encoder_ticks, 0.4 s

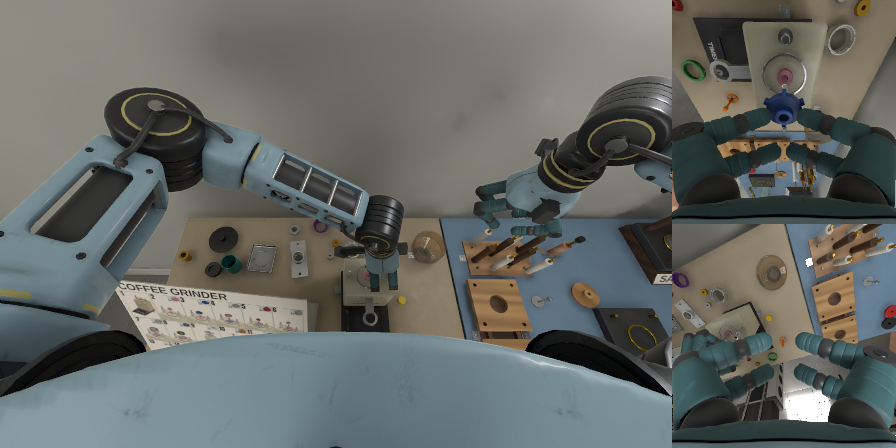R joints 66 88 -62 137 -88 93 -21, 330 -300 1126, 0 1 -100, -35 -94 -1, 19, tips 19 -18 109, 19 18 109, -19 18 109, -19 -18 109. L joints 87 0 -114 102 -102 57 106, 300 -109 966, 0 -18 -98, 100 -1 0, 21, tips 19 19 110, 19 -19 110, -19 -10 105, -19 10 105. Torso joints 842. Base. Head 0 62. Camera 118 -2 1523, 47 0 -88, 0 -100 0
2798,3055,1342,3611,1052,3102,1810,19,19,-18,109,19,18,109,-19,18,109,-19,-18,109,3039,2043,750,3213,888,2701,3259,21,19,19,110,19,-19,110,-19,-10,105,-19,10,105,842,0,0,2048,2047,2752

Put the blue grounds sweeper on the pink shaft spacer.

2798,3055,1343,3611,1052,3101,1810,20,19,-18,109,19,18,109,-19,18,109,-19,-18,109,3028,2045,741,3205,882,2691,3250,7,19,12,106,19,-8,103,-19,-10,104,-19,10,105,842,0,0,2048,2046,2752
